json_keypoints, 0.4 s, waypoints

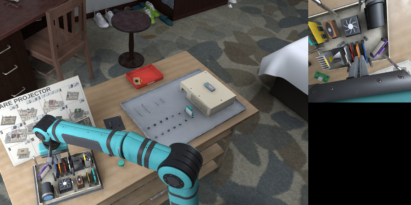R 688 103 89, 0 1 -100, 57 82 0, 3. Camera -11 498 1216, 35 -60 -72, -83 -55 6
{"arm": {"points": [688.8, 102.5, 209.3, 682.0, 93.9, 89.2, 694.9, 112.5, 89.3]}}

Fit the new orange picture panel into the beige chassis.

{"arm": {"points": [688.1, 102.9, 198.2, 682.6, 94.7, 78.2, 694.1, 111.2, 78.2]}}
